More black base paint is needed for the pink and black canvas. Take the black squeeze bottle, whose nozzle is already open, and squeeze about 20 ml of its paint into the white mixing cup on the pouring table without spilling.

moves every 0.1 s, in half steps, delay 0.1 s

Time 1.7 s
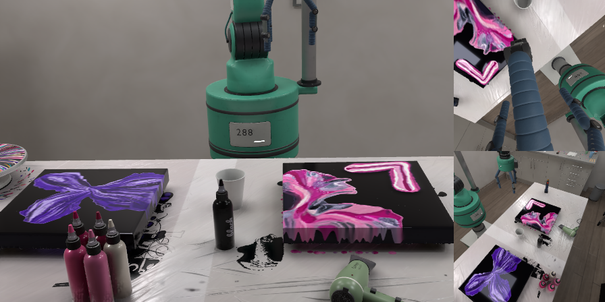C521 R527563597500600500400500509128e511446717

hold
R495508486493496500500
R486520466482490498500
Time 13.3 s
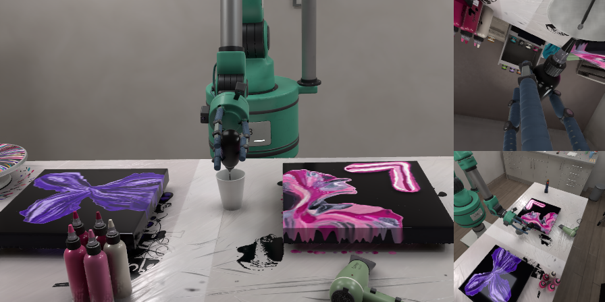C521 R489612542495527404543588522060e500478668

hold
hold
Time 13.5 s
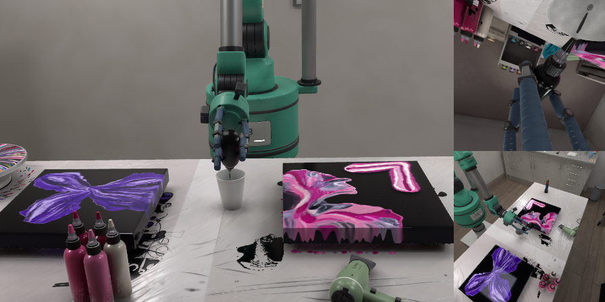C521 R489612542495527404543588522060e500478668

hold
hold
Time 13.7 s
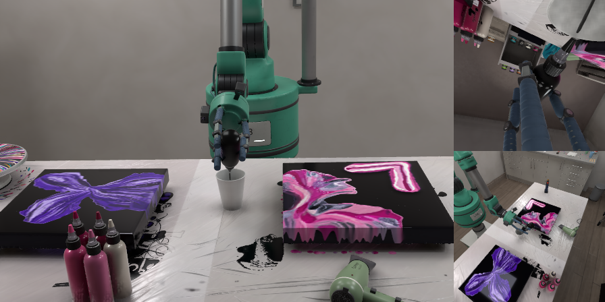C521 R489612542495527404543588522060e500478668

hold
hold
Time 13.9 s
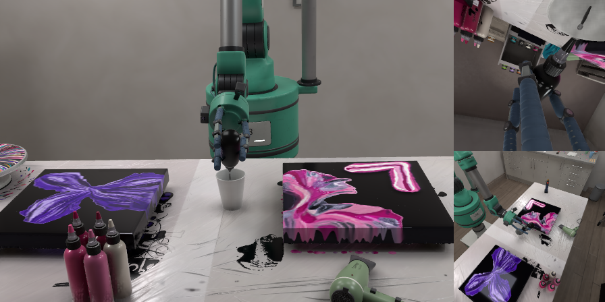C521 R489612542495527404543588522060e500478668

R518500498501494516500
R535502498503490537500
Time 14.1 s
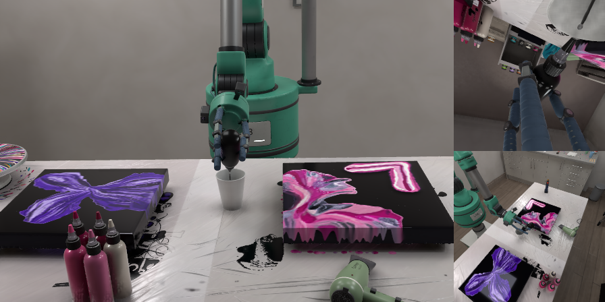C521 R489612542495527404543588522060e500478668

R548508499503486551500
R553512500503482558500
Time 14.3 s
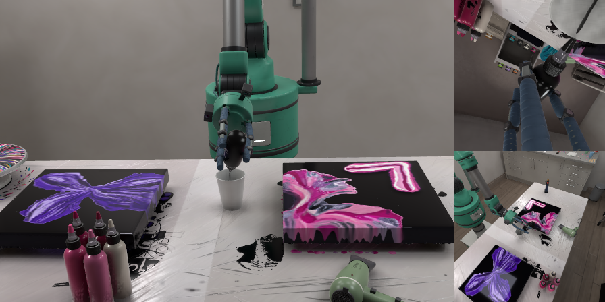C521 R493613541495527404530592524060e502478668

R554518502504480563500
R554520502504482563500
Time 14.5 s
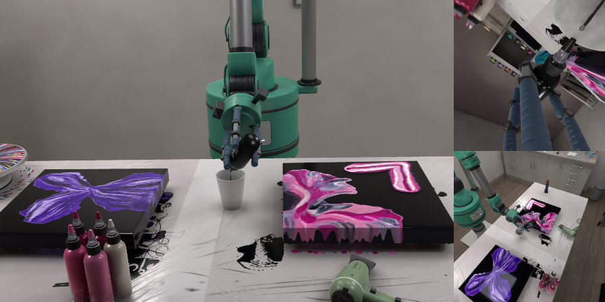C521 R498614541495527404508596527060e505479667

R551522504504482563500
R545524506504480563500
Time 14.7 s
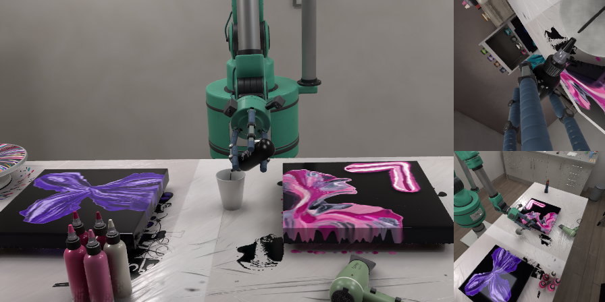C521 R506617541495528404478593528060e510481665

R538520510506480562500
R533516513506480562500
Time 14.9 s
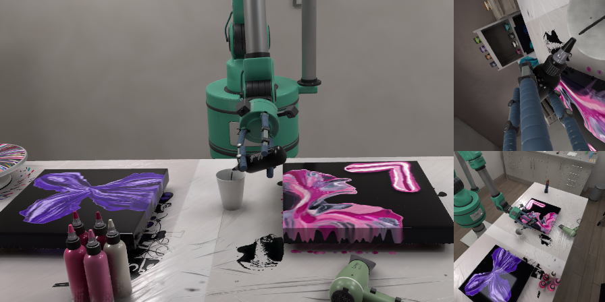C521 R509619542495528404460588528060e511481664

R527510515507480563500
R520506515505480564500
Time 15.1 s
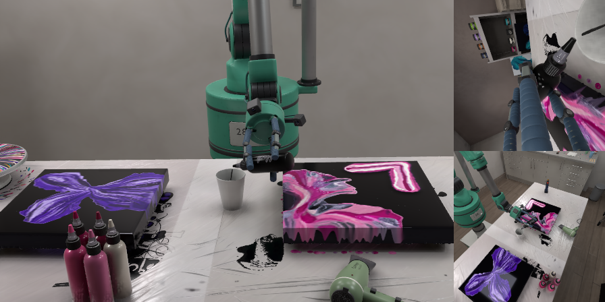C521 R513621543495529404440575526060e513482664

R511502517504480563500
R505500518506480562500
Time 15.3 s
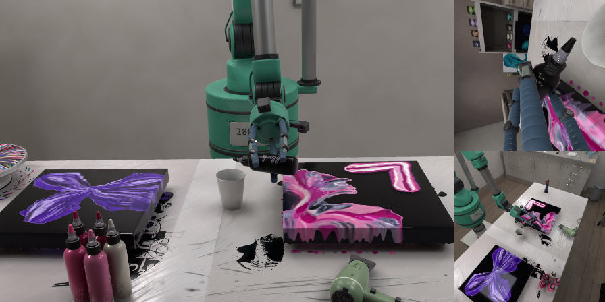C521 R515622545495530405422558522060e515482664

R496500519506480562500
R491498518503480561500
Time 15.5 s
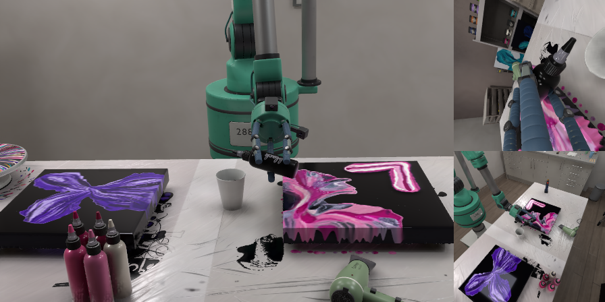C521 R516622547495530405409538517060e515481665

R487494513503482558500
R485486506503486554500
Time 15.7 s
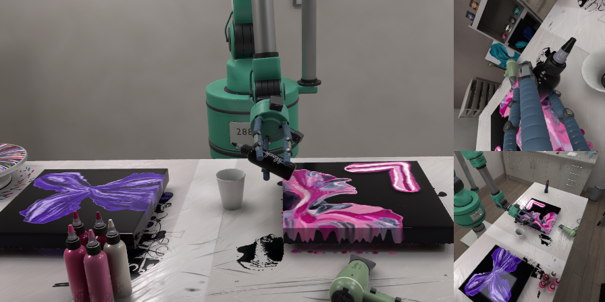C521 R515622549495531405402516510060e514480666

R479460487504492545500
R472434466505500540500
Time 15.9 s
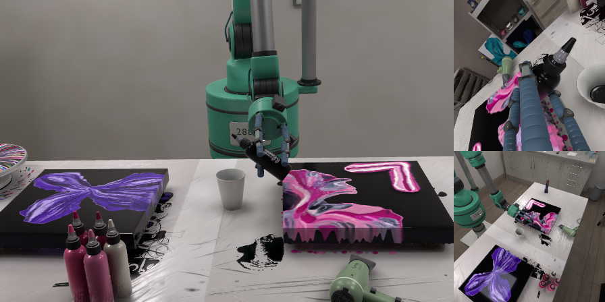C521 R513620549494531405400491503060e513478668

R462418444510508539500
R451420425513514540500
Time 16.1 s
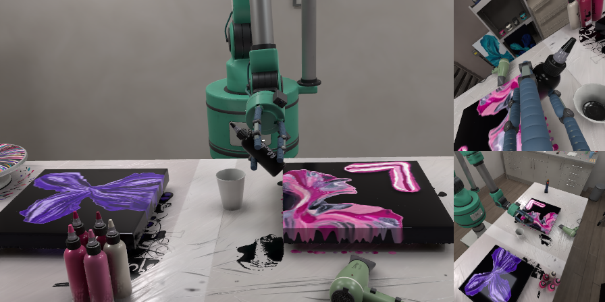C521 R510614546491531405402480503060e513475670

R440438408515520540500
R433466403517524539500
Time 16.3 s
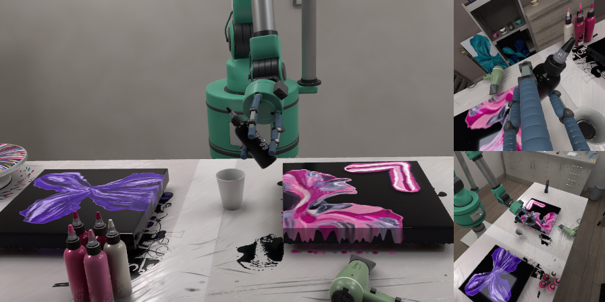C521 R503604536479534408408462507060e514471671

R435512401520524540500e512538422
R440550412523520540500
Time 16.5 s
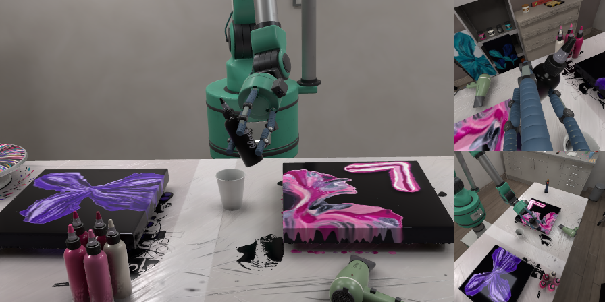C521 R498601528470536412413452510060e514471668

R456588436524514539500
R471610454524508535500
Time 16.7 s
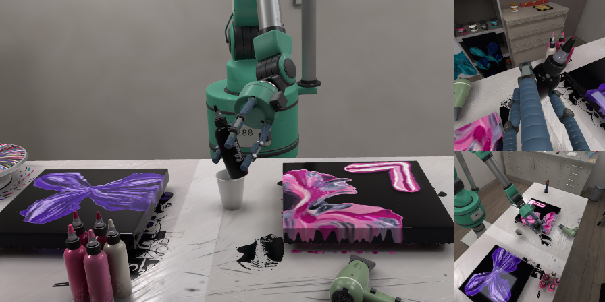C521 R491606519458538417422439511060e515477658

R483622475520502530500
R489618488515498521500
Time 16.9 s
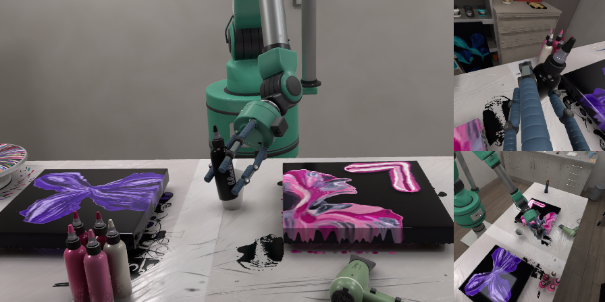C521 R488617513451539422431428508060e517486647

R495598496508498512500
R499576498503500505500
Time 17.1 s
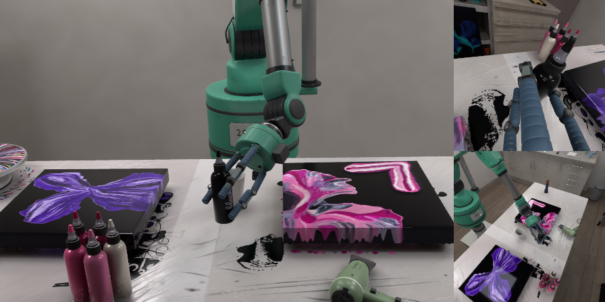C521 R487630512447539424438422503060e518494638

R500552500
R500534500
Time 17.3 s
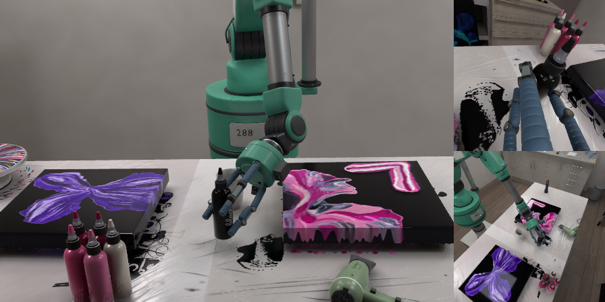C521 R486638511447539425439420502060e519500633

R498518501
hold
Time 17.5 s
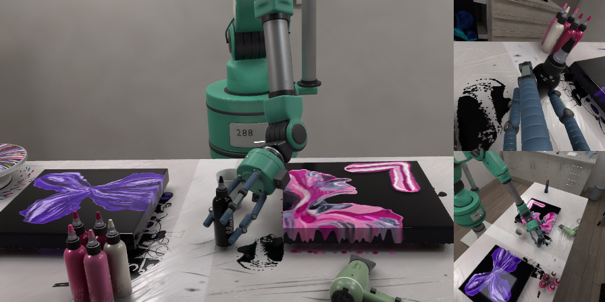C521 R486642511446539425440420502060e519503632

hold
R501498502
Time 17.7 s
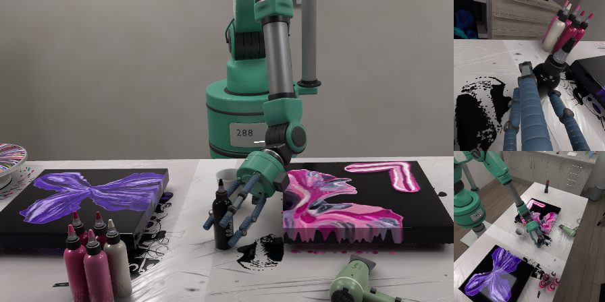C521 R486643511447539425439420502060e519504631

hold
hold
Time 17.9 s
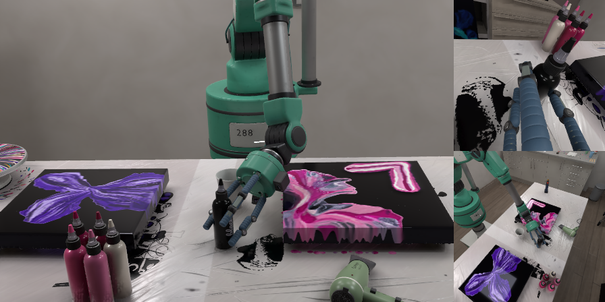C521 R486643511447539425439420502060e519504631

R500500500500498500527
hold
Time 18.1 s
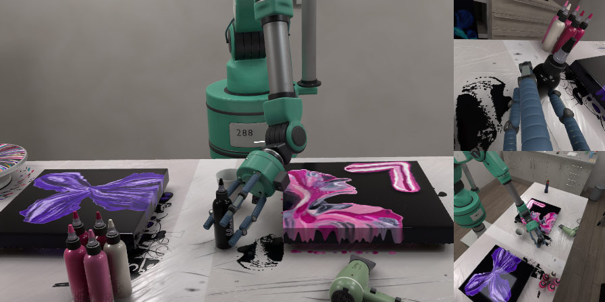C521 R486643511447539425439420502060e519504631

hold
Re500514517
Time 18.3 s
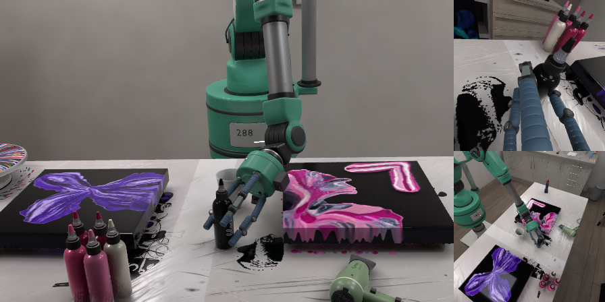C521 R486643511447539425439420501060e519503631

Re500514517
hold
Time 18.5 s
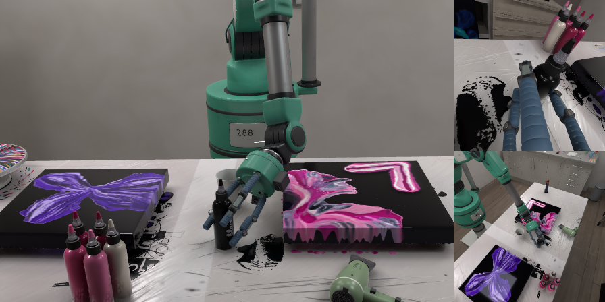C521 R486643511447539425439420501070e519504632

hold
hold
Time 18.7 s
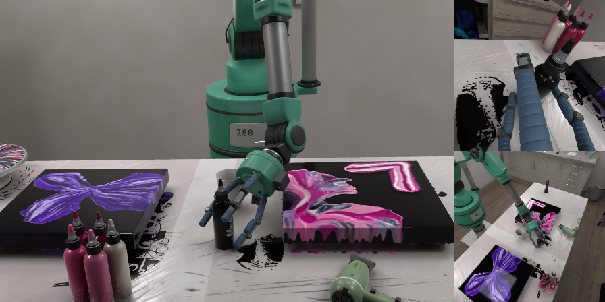C521 R486643511447539425439420501088e519505633

R507490510
R519478528
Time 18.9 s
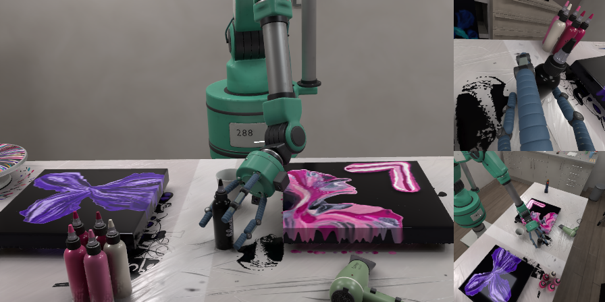C521 R486643511447539425439420501088e519505633

R532458546500500500540
R539440558
